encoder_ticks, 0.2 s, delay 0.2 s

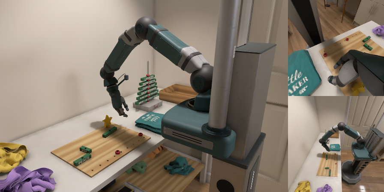R joints 2 52 86 66 -109, 517 -54 859, -16 -56 -81, -46 77 -44, 16, tips 15 25 124, 16 69 125, 6 44 74. Torso joints 647. Base. Camera -283 837 1371, 57 -75 -33, -80 -61 0
2073,2640,3025,2801,803,16,15,25,124,16,69,125,6,44,74,647,0,0,2048

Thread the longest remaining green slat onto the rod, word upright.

1987,2749,2890,2933,489,16,15,24,124,16,69,125,6,44,75,647,0,0,2048
